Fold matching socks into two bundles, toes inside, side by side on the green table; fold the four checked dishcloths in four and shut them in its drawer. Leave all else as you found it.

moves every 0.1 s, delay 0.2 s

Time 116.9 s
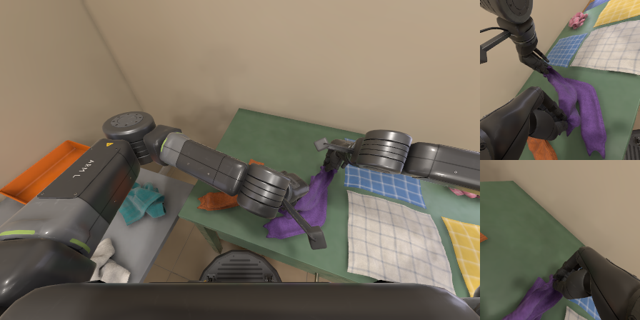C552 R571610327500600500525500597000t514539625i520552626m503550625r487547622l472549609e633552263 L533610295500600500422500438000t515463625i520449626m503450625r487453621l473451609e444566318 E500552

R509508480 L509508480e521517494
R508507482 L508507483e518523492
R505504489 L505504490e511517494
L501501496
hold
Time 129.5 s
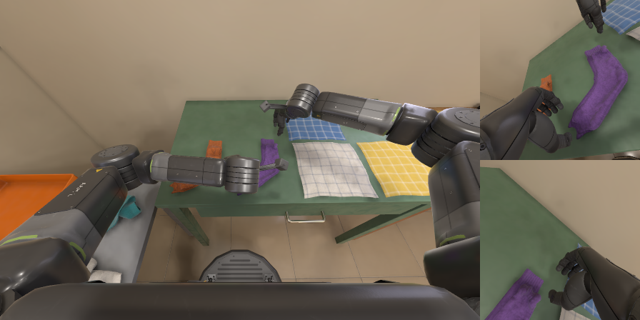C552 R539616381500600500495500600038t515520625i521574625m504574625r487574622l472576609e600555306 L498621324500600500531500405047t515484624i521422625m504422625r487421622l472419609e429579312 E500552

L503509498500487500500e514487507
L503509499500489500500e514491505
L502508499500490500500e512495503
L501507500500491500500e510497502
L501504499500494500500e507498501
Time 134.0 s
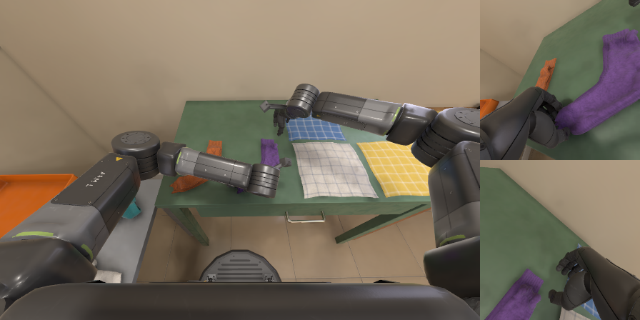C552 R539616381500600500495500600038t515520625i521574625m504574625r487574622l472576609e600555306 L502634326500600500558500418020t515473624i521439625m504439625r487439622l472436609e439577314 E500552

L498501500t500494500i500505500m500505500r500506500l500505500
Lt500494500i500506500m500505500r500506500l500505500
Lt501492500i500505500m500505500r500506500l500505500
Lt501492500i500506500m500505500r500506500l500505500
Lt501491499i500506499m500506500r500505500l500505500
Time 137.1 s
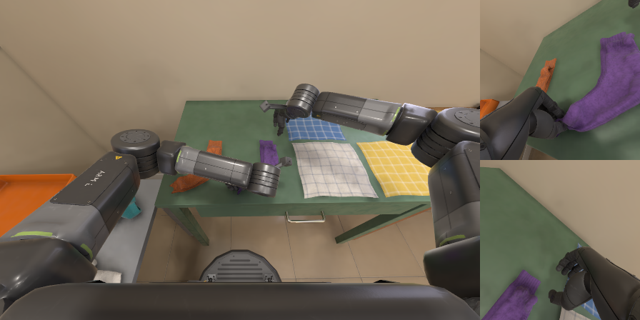C552 R539616381500600500495500600038t515520625i521574625m504574625r487574622l472576609e600555306 L502632326500600500558500418000t512463626i521451625m501450627r487453622l472451609e440573315 E500552

L505481502500498499500e508473506
L506482504500498500500e510473505
L508483506499497500500e513473504
L510484508499496500500e514474503
L510487508500496500500e515476502
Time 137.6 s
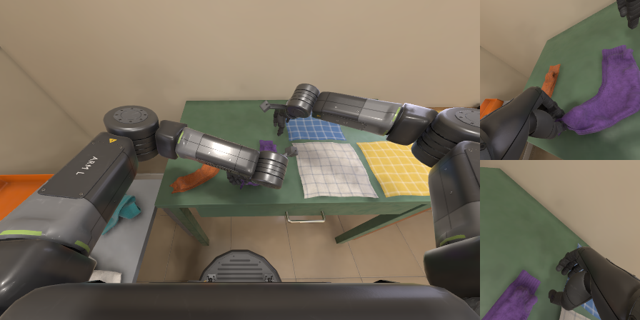C552 R539616381500600500495500600038t515520625i521574625m504574625r487574622l472576609e600555306 L505623328500600500561500421000t512463626i521451625m501450627r487453622l472451609e444560318 E500552

L509490507500497500500e514478501
L505494504500498500500e509486500
L502496501
L499499499
hold
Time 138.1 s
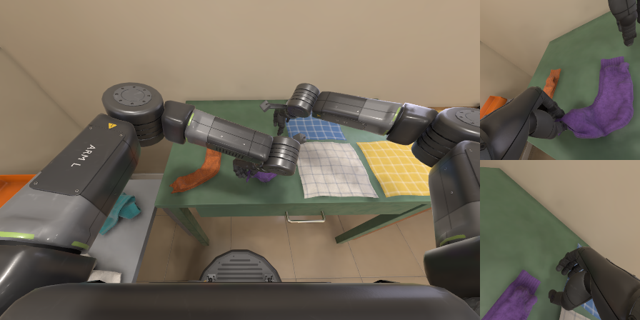C552 R539616381500600501495499600038t515520625i521574625m504574625r487574622l472576609e600555306 L509619331500600499565500424000t512463625i521451625m501450627r487453622l472451609e450551319 E500552

hold
hold
R508498500 L500497500
R516497502 L500496500500499500500
R523497504 L502495501
R525497504 L504495502500499501500
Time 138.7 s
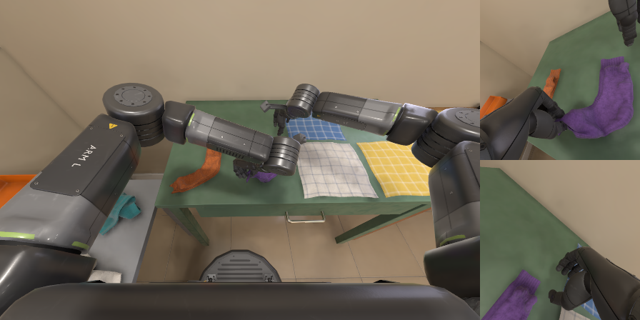C552 R542615381500600500495500600038t515520625i521574625m504574625r487574622l472576609e602555304 L509619331500600499565499424000t512463625i521451625m501450627r487453622l472451609e450551319 E500552

R528497504 L505495504
R530497503 L506496505499499501500e508506499
R532497504 L507497508499499502500e508510499
R533497504499501500500 L508498509498499502500e512512498
R534498504 L510498510499498502500e511511498
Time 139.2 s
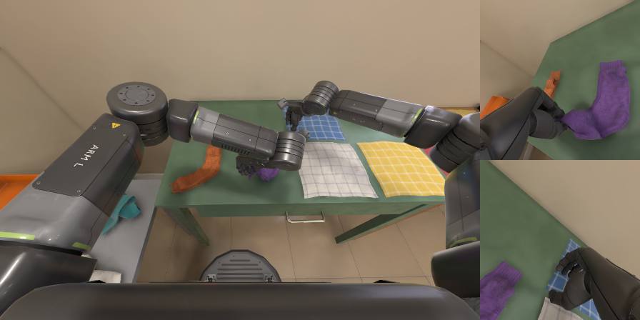C552 R557615384500600500495500600038t515520625i521574625m504574625r487574622l472576609e609554299 L512617334498600498566500425000t512463625i521451625m501450627r487453622l472451609e453553318 E500552

R534497504 L511499511499498502500e514513497
R534499502 L512502512498498502500
R534497503 L514503514498498502500
R533499502 L515506517498498503500
R532499502 L516509519497498503500
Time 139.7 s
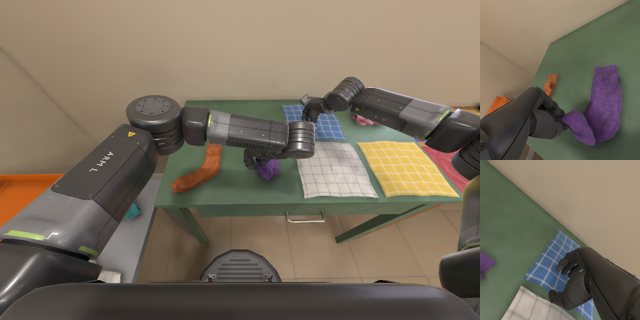C552 R574614386500600499496501600038t515520625i521574625m504574625r487574622l472576609e614554294 L518617340494600494569500427000t512463625i521451625m501450627r487453622l472451609e461557317 E500552

R527499501 L514512517497498503500e528511490
R522498500 L512515514498498503500e525517488
R516498499 L509517511498499502500
R512499499 L507517509499499501500
R507499499 L504510505
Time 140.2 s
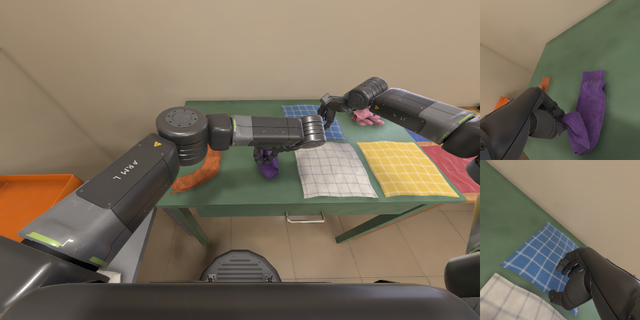C552 R587614387500600500496500600038t515520625i521574625m504574625r487574622l472576609e617554290 L524624348489599489571500430000t512463625i521451625m501450627r487453622l472451609e474563312 E500552

hold
L499499499500500500500
hold
hold
hold
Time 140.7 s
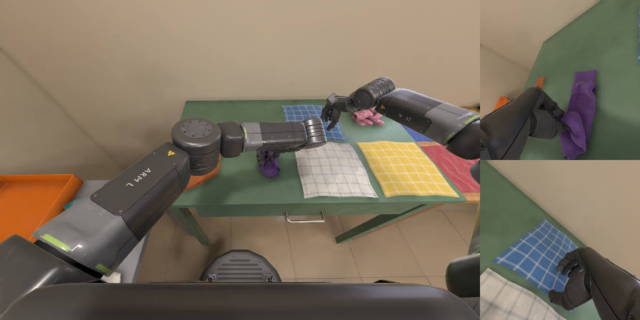C552 R590614387500600499496501600038t515520625i521574625m504574625r487574622l472576609e618554290 L526628350488599488571500430000t512463625i521451625m501450627r487453622l472451609e477564310 E500552

hold
hold
R499498498
hold
R499498498
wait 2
L499501502501501499500
L499502505501503499500
L500503506501504498500e498508499
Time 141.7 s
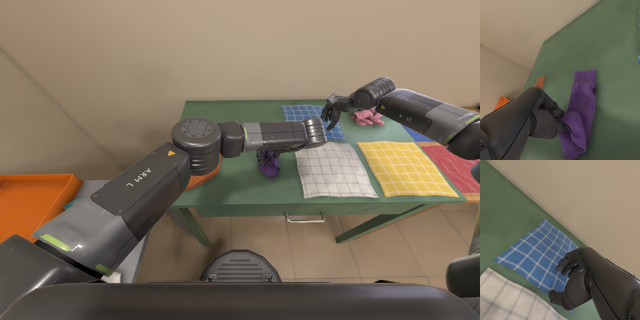C552 R590614387500600500496500600038t515520625i521574625m504574625r487574622l472576609e618554290 L526628350488599488571500430000t512463625i521451625m501450627r487453622l472451609e477565310 E500552

L500503505502504498500e498509499
Le499506499
L499499500
L499499499
R499498499
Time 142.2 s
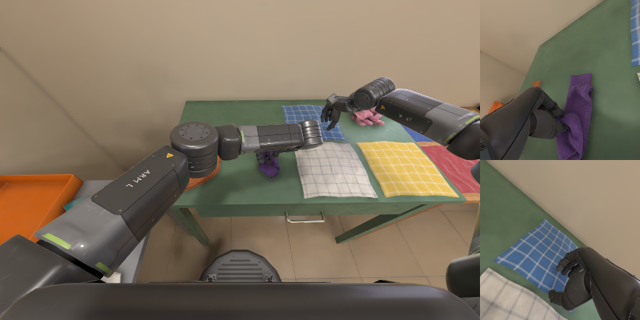C552 R590614387500600499496501600038t515520625i521574625m504574625r487574622l472576609e618554290 L526629353490599491568500426000t512463625i521451625m501450627r487453622l472451609e475567311 E500552

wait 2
Lt506466485i498517492m503511494r500499500
Lt505479492i500504498m502503497r500493500l499494501
Lt503500498i500490501m502489499r499485501l499484501
Lt502512499i499486500m502485500r500481500l500482500
Lt502516500i499483500m501487499r501489499l501484499
Lt501514500i499486499m501489499r501492499l501492499
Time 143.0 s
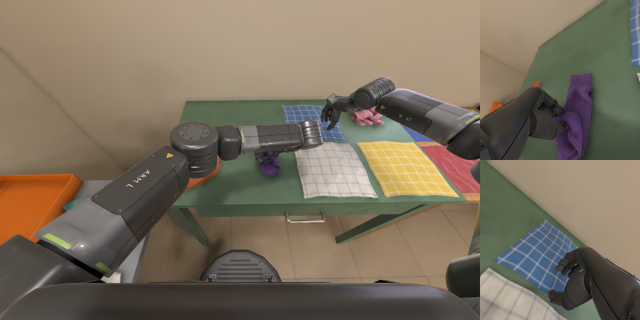C552 R590614387500600499496501600038t515520625i521574625m504574625r487574622l472576609e618554290 L526629353490599491568500426007t514464624i521442626m503441626r487439622l471437610e475567310 E500552

Lt500505500i500493499m501494499r500495500l501496499
Li500499500m501497500
Ll500499500
hold
hold
hold
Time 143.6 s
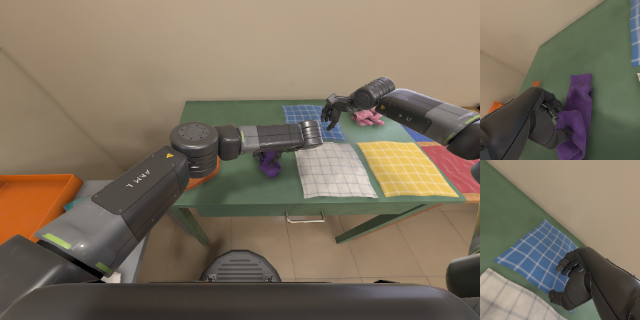C552 R590614387500600499496501600038t515520625i521574625m504574625r487574622l472576609e618554290 L526629353490599491568500426031t515476624i521431626m504430625r487430622l473428609e475567310 E500552

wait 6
L498489498501501499500t500503500i500496500m500496500r500496500l500496500
L497480498501501498500t500509500i500491500m500491500r500491500l500492500
L495475497502502497500t500508500m500492500l500492500
L493476496502502497500
L490480495502503497500
L487484494502504497500
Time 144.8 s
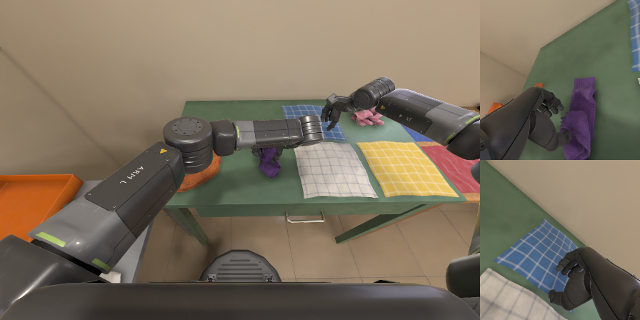C552 R590614387500600499496501600038t515520625i521574625m504574625r487574622l472576609e618554290 L525622352492599493566500425046t515484624i521422626m504422625r487422622l473420609e469564313 E500552

L481486492502504497500
L475486491502504497500
L469487490502505497500e461489508
L465489489502505497500e457481507
L462492487502505498500e459473505
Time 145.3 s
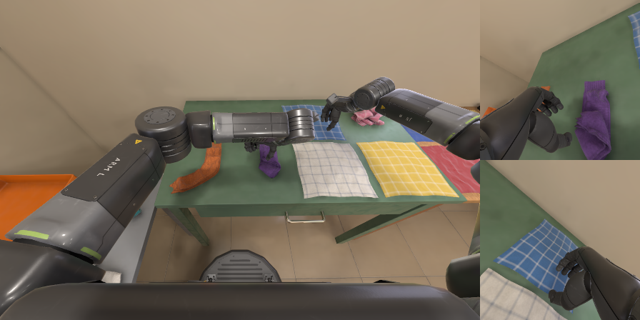C552 R590614387500600499496501600038t515520625i521574625m504574625r487574622l472576609e618554290 L515614348498600498560500420048t515484624i521422626m504421625r487422622l473419609e453560318 E500552

L461494487501504499500e460477502
L463496488500503499500e463486499
L465498489e465493497
L465498489500501500500e469486496
L465499489500502501500e469484494
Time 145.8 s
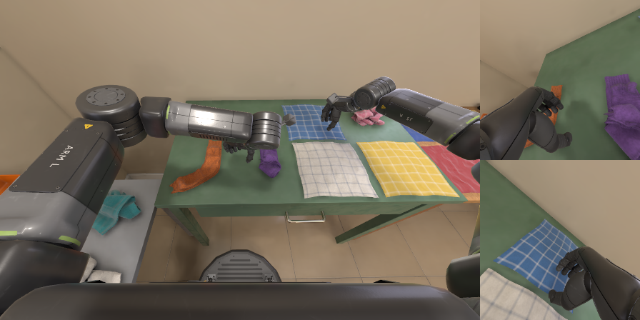C552 R590614387500600499496501600038t515520625i521574625m504574625r487574622l472576609e618554289 L497611343501600500555500416048t515484624i521422626m504421625r487421622l473419609e433551318 E500552

L466499489e470489493
L466499489500501500500e467496491
L466502489499501500500e468499490
L466500490
L467501490500501500500
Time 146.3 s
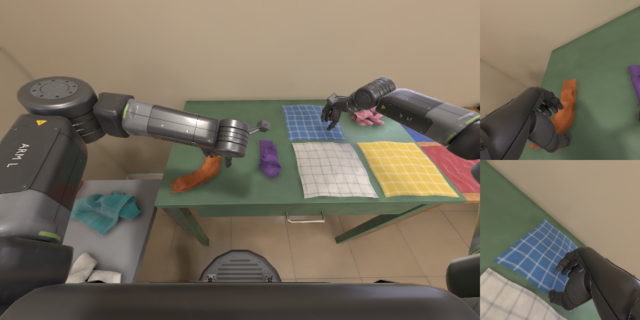C552 R590614387500600499496501600038t515520625i521574625m504574625r487574622l472576609e618554290 L482612338500600500553500415048t515484624i521422626m504421625r487421622l473419609e416546314 E500552

L468502489500501500500
L468503490
L469503491
L471503491500501500500e474497483
L472504491
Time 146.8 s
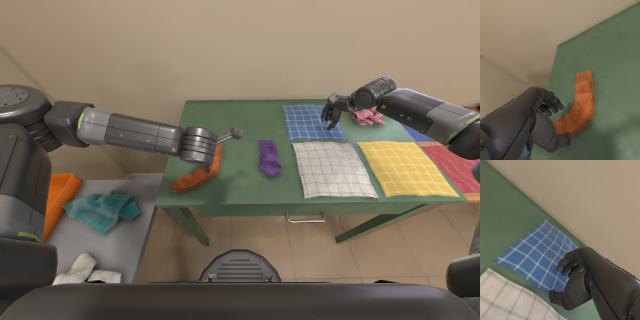C552 R590614387500600500496500600038t515520625i521574625m504574625r487574622l472576609e618554290 L466613334500600500552500414048t515484624i521422626m504421625r487421622l473419609e400547306 E500552

L473504491
L475504492
L477504493
L480504494
L487502496
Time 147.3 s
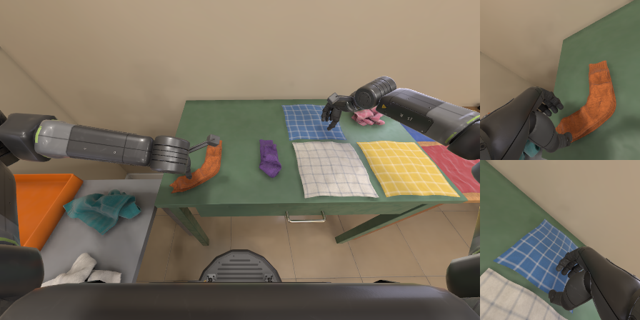C552 R590614387500600500496500600038t515520625i521574625m504574625r487574622l472576609e619554290 L453615330501600500551500414048t515484624i521422626m504421625r487421622l473419609e388547297 E500552

hold
L500499499
hold
hold
R489499499t500506500i500495500m500495500r500495500l500494500
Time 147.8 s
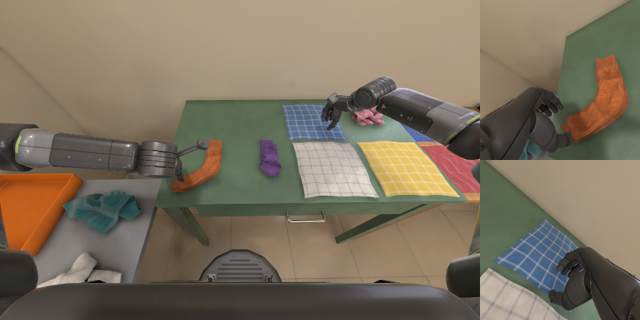C552 R590614387500600499496501600038t515520625i521574625m504574625r487574622l472576609e619554290 L448616328500600500551500414048t515484624i521422626m504421625r487421622l473419609e385547294 E500552

R479498500
R472498500501501500500t500505500i500495500m500494500r500495500l500494500
R470499500t500501500m500498500r500496500l500497500
R467500499t500507498i500496499m500498499
R466500499500501500500t500502500i500498500m500498500
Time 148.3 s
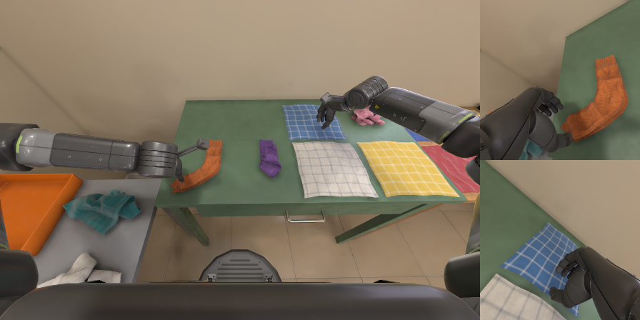C552 R582614387500600500497500600027t515526625i521568625m504568626r487568622l472569609e616554292 L448616328500600500551500414048t515484624i521422626m504421625r487421622l473419609e386547295 E500552

R464499498t500505499i500498500m500498500e487497513
R463499498500501500500t501511497i500495499m500496499
R463499497t500501500i500499500m500499500
R463501497500501500500t499495501 L499500499
R464501496i500503501
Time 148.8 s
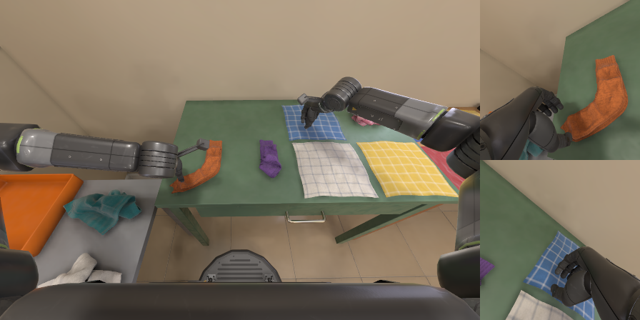C552 R564614387500600500498500600013t516535622i521563624m504564625r487566622l472568609e610554299 L448616329500600500551500414048t515484624i521422626m504421625r487421622l473419609e386547295 E500552

R465501496m500501500
R466503495
R467505494
R469509493
R471512493
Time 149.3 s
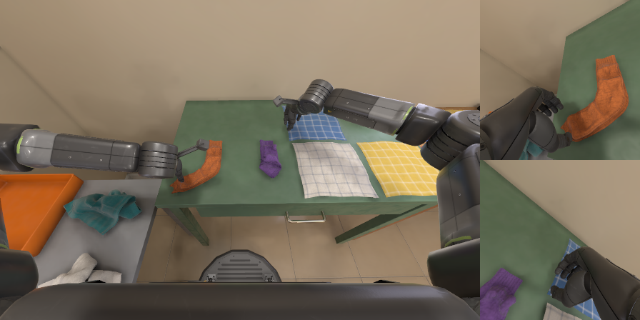C552 R545616385500600500499500600022t515528624i521566625m504565625r487566622l472568609e602555305 L448617328500600500551500414048t515484624i521422626m504421625r487421622l473419609e386548294 E500552

R474515493
R476516493
R479516493
R483514494
R490508496
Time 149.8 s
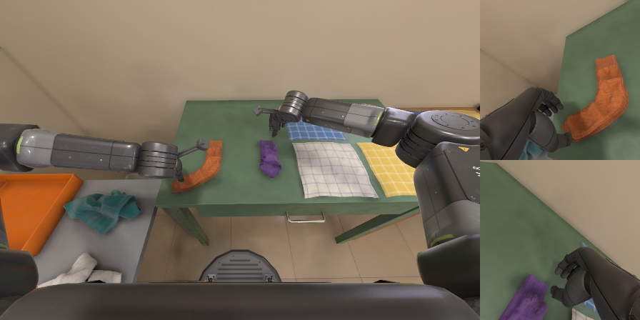C552 R533623382500600500499500600022t515528624i521566625m504565625r487566622l472568609e594560309 L448617328500600500551500414048t515484624i521422626m504421625r487421622l473419609e386548294 E500552

hold
R500499499
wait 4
R502499499
hold
hold
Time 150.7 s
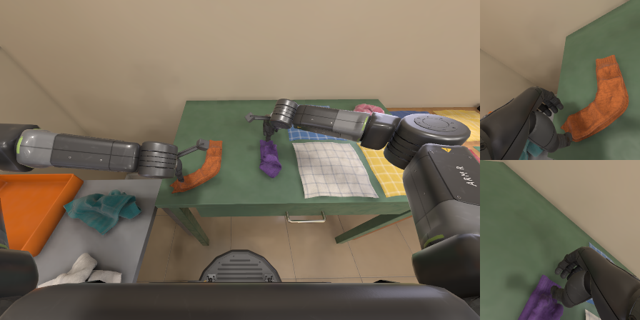C552 R529627381500600500499500600022t515528624i521566625m504565625r487566622l472568609e592561310 L448617328500600500551500414048t515484624i521422626m504421625r487421622l473419609e386547294 E500552

hold
R500500499
R499507496
R497514494
R497517494
R499516497
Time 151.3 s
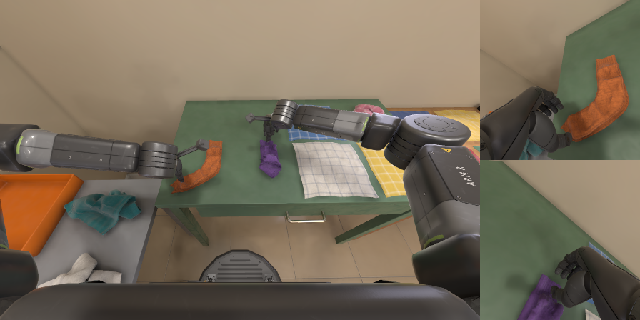C552 R529629380500600500499500600022t515528624i521566625m504565625r487566622l472568609e592563310 L448617328500600500551500414048t515484624i521422626m504421625r487421622l473419609e386547294 E500552

R500511499
R500506499
hold
R501504499t501501501
R502503499t502500501
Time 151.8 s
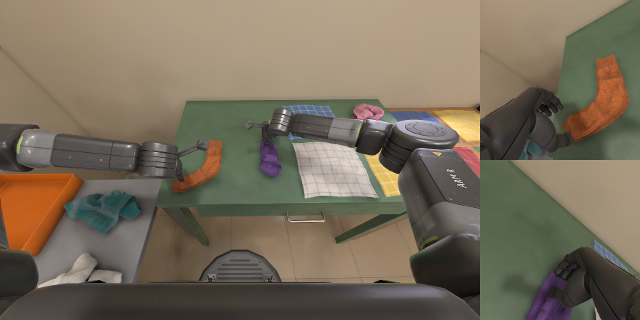C552 R528633380500600500499500600022t514528624i521566625m504565625r487566622l472568609e591565310 L448617329500600500551500414048t515484624i521422626m504421625r487421622l473419609e386548295 E500552

hold
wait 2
Rt502501500
Rt501504500i500496500m500496500r500496500l500496500
R501503498t500505500i500495500m500495500r500495500l500495500
Rt500505500i500495500m500495500r500494500l501495500
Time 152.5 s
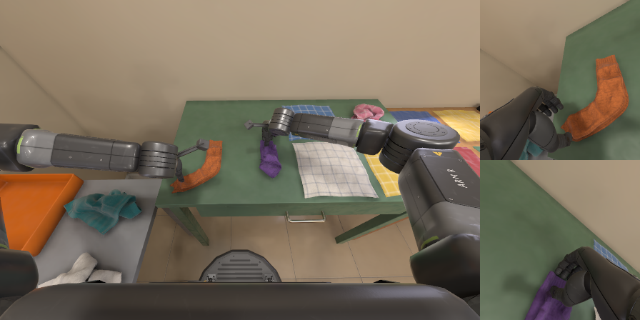C552 R528633380500600500499500600020t515529625i521564626m504563625r487564622l472566609e591565310 L448617329500600500551500414048t515484624i521422626m504421625r487421622l473419609e386548295 E500552

R501502498t500506500i500494500m500495500r500494500l501495500
R501502497t501506500i500495500m500495500r500494500l500495500
Rt501506500i500494500m500495500r500494500l500496500
Rt501507500i500494500m500495500r500494500l500496500
R501502498t501507499i500494499m500495500r500494500l500495500
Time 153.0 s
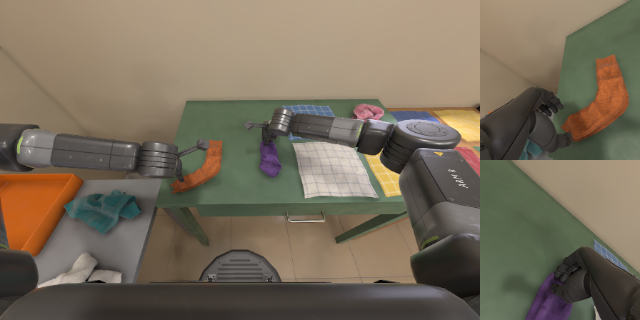C552 R528633379500600500499500600005t515535625i521555626m504555625r487555622l472559609e592565310 L448617329500600500551500414048t515484624i521422626m504421625r487421622l473419609e386548295 E500552

R501502497t500508499i500493499m500495500r500494500
Rt500508499i500494499m500495500r500495499l500495500
R502502497t501504499i500495499l500495500
R502503498t502516495i499490497m501496498l500495500
Rt503527489i498485494m501493496
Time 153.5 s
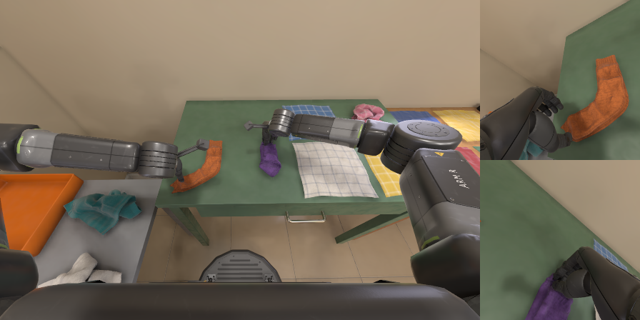C552 R528633378500600500499500600000t514539626i521552626m504550626r487547621l472552609e592565310 L448617329500600500551500414048t515484624i521422626m504421625r487421622l473419609e386548295 E500552

Rt504534484i498481492m501491495
hold
hold
R502497497501501499500
R502491496503501499500
R501486495504500500500
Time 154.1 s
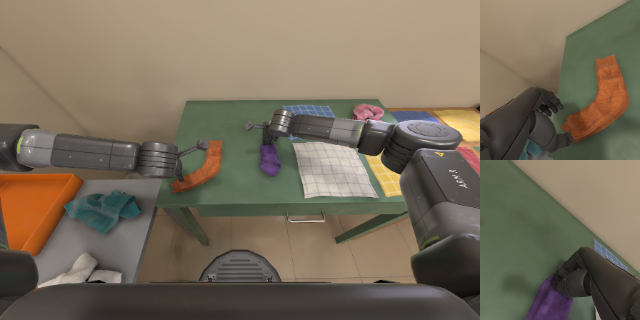C552 R528633378500600500499500600000t514540625i520552626m504550626r487547621l472549609e592564310 L448617329500600500551500414048t515484624i521422626m504421625r487421622l473419609e386548295 E500552

R500483494504500500500
R500482492505500500500
R500482490506500500500
R501484488507500500500
R500485487507500500500
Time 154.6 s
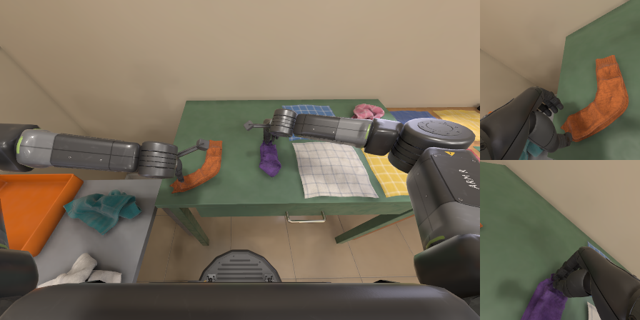C552 R528626376500600508499492600000t514540625i520552626m504549626r487547621l472549609e596562308 L448617328500600500551500414048t515484624i521422626m504421625r487421622l473419609e386547294 E500552

R500486486507500500500
R499487485507500500500i499481492
R500490485507500500500
R500492485506500500500
R500495491t505532485
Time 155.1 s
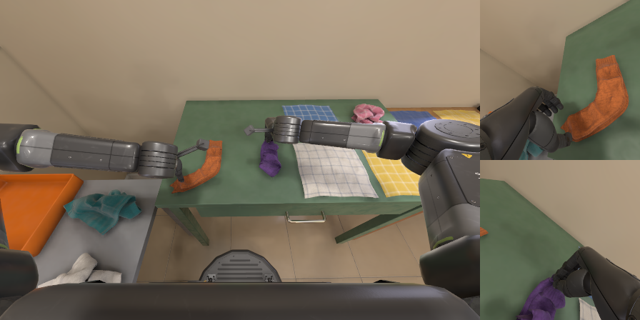C552 R528619369500598522499478598000t514541625i522548625m504550626r487547621l472549609e601561305 L448617329500600500551500414048t515484624i521422626m504421625r487421622l473419609e386547294 E500552

hold
hold
hold
hold
hold
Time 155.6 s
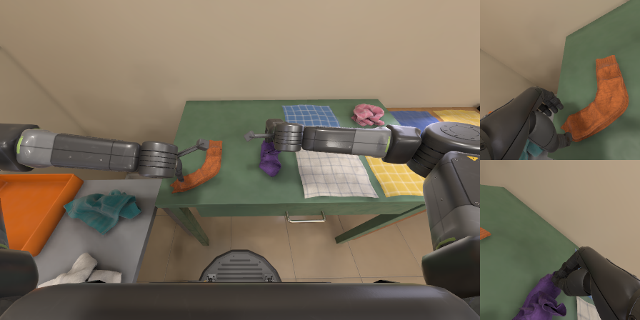C552 R528618367501597524500476597000t513544624i522546624m504551626r487547621l472549609e602561304 L448617329500600500551500414048t515484624i521422626m504421625r487421622l473419609e386547295 E500552

R500499498
hold
hold
hold
R500497495
R500494490
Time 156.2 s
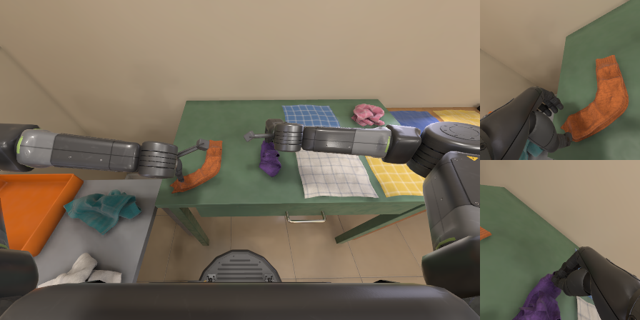C552 R528618367501597524499476597000t513544624i522546624m504551626r487547621l472549609e602561304 L448617329500600500551500414048t515484624i521422626m504421625r487421622l473419609e386547295 E500552

R499493486501500501500
R499494484
R499496483
R500497483
R500499482
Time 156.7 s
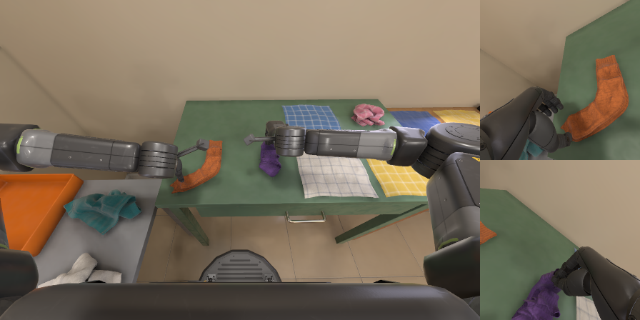C552 R527615360500597525500475597000t513544624i522546624m504551626r487547621l472549609e603561303 L448617329500600500551500414048t515484624i521422626m504421625r487421622l473419609e386547295 E500552

R500501481
R499504480
R499506480
R500507482
R501508484
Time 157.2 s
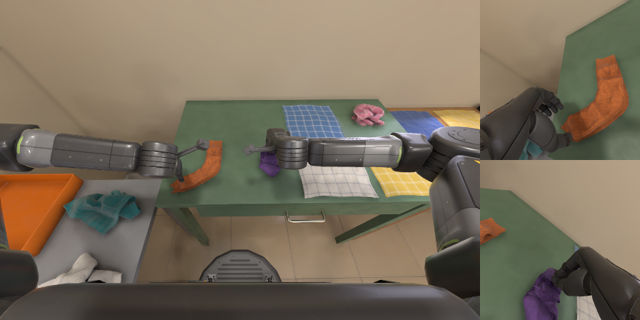C552 R527617351500597525500475597000t513544624i522546624m504551626r487547621l472549609e605563302 L448617329500600500551500414048t515484624i521422626m504421625r487421622l473419609e386548295 E500552

R501509486
R500510487
R500509489
R500508490
R500504494e499499501
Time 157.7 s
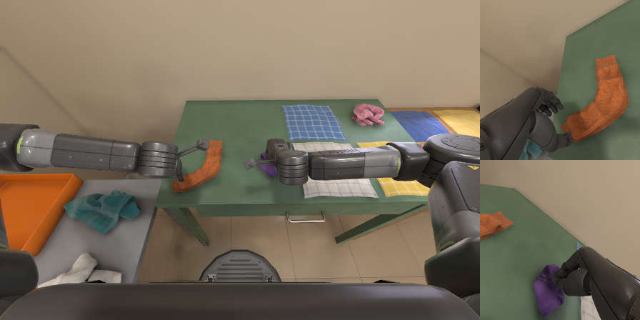C552 R527622345500597525500475597000t513544624i522546624m504551626r487547621l472549609e605566301 L448617329500600500551500414048t515484624i521422626m504421625r487421622l473419609e386548295 E500552

Re500497501
hold
hold
hold
hold
hold
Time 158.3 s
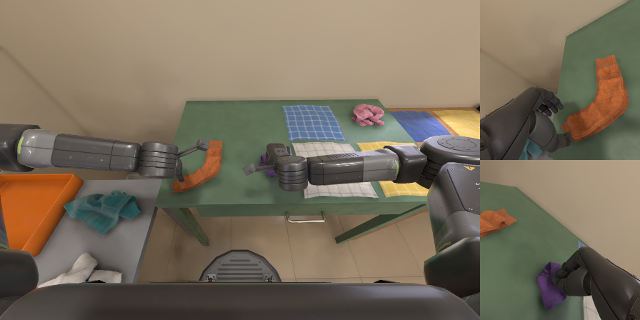C552 R527623343500597525500475597000t513544624i522546624m504551626r487547621l472549609e605567301 L448617329500600500551500414048t515484624i521422626m504421625r487421622l473419609e386548295 E500552

R498501497499498500500
R495502495499496500500
R493503493499495500500
R493504493499495500500
R494506494498496500500e497497503
R496507494498497500500e496495504
R497507495e496494505
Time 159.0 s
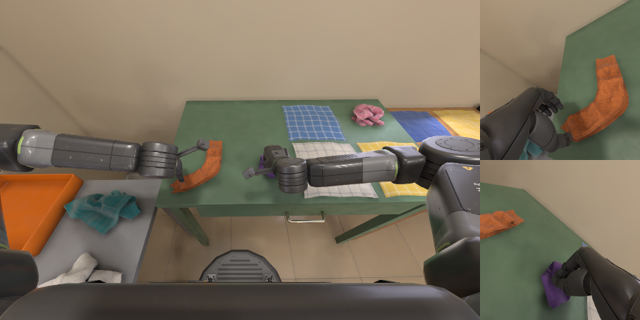C552 R524625341498597523493477597000t513545624i522546624m504551626r487547621l472549609e604567301 L448617329500600500551500414048t515484624i521422626m504421625r487421622l473419609e386548295 E500552

R498507496499499500500e496496504
R499504498e497497503
hold
hold
hold
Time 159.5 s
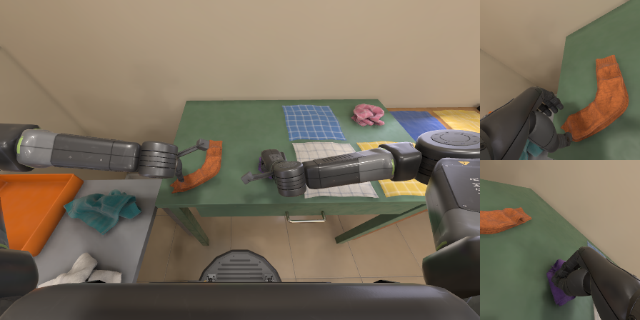C552 R523629339498598521491479597000t513545624i522546624m504551626r487547621l472549609e603564303 L448617329500600500551500414048t515484624i521422626m504421625r487421622l473419609e386548295 E500552

hold
R500499498
R500499497t504523489i498491496m500492496r500502501l500502500
R500499497t503506496i499505501m500502498r500508501l499509501e499495502
R500499497t502489500i499514501m500510500r500511500l499515501e498493503
R500499497t502485501i499515501m501513500r500514500l500512500e499495502
R501499496t502482502i500511501m501511500r500510500e499496501
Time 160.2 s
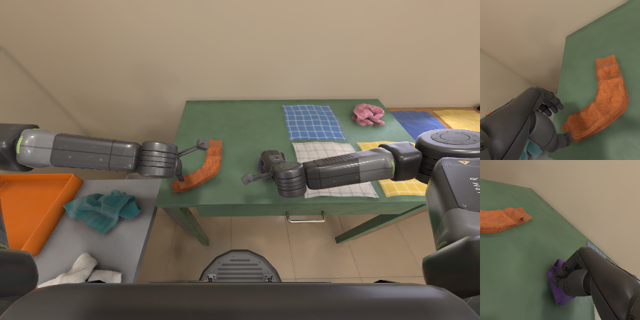C552 R523628339498598521491479597000t513545623i522550625m503553625r487552622l471554610e602563304 L448616329500600500551500414048t515484624i521422626m504421625r487421622l473419609e386547295 E500552

R501499496t500491500i500507500m500505499r500507500l501505499e499495502
Rt500497500m500500499e499495502
Rt500501500m500499500
hold
hold
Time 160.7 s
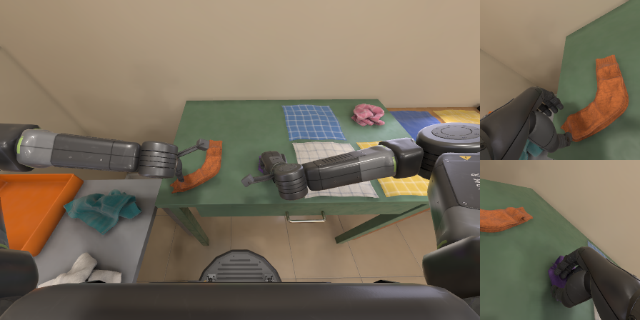C552 R523628338498598521491479597021t515528624i521564625m504565625r487565621l472566609e602561304 L448617329500600500551500414048t515484624i521422626m504421625r487421622l473419609e386547295 E500552

hold
hold
R500490496499500500500
R501480494498500499500
R503475496497500499500
R505476499497500499500
